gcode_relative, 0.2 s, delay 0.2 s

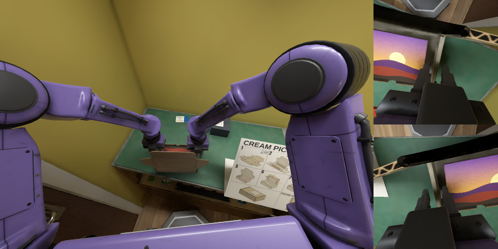R 411 -82 936, -7 0 -100, 13 99 -1, 30. L 437 115 935, -6 1 -100, 13 99 0, 29. Base. Head -5 50. Camera 126 -7 1517, 64 -6 -77, -9 -100 0

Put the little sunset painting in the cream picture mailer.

T1 G91 G1 X-1.0 Y-0.3 Z-15.7 A0.0 B0.0 C0.0 S30.5
T2 G91 G1 X-0.7 Y-0.3 Z-15.2 A0.0 B0.0 C0.0 S29.7
